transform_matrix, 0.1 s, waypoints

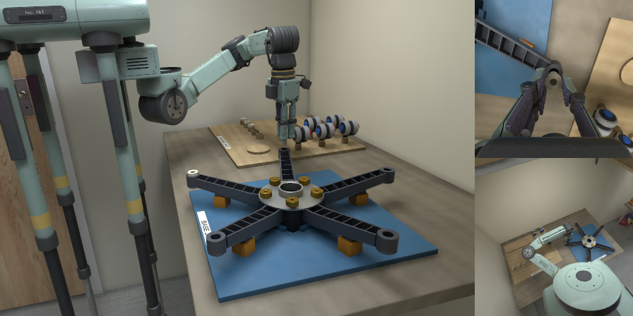R 540 -181 138, 0 0 -100, -15 99 0, 23. Base. Camera 181 -1066 419, 23 91 -35, 96 -26 -6
matrix: -0.989 -0.145 0.003 0.540 -0.145 0.989 -0.003 -0.181 -0.002 -0.004 -1.000 0.138; gripper: 0.023
base: 0.000 0.000 0.000

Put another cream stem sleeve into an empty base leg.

matrix: -0.991 -0.137 -0.001 0.542 -0.137 0.991 0.001 -0.180 0.001 0.001 -1.000 0.131; gripper: 0.000
base: -0.001 0.000 0.000
